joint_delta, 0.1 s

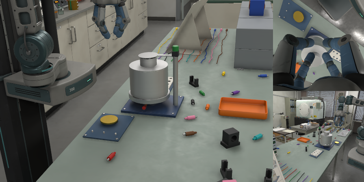R joints 61 -87 -10 99 -2 91 -62, 386 -23 286, 0 0 -100, 0 100 0, 35, tips 0 -27 157, 27 0 157, 0 27 157, -27 0 157. Torso joints 579. Base. Camera 1050 -1031 567, -46 80 -39, 88 48 -4

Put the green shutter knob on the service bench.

R501499498501499500502501t500500500i500500500m500500500r500500500 B542501523
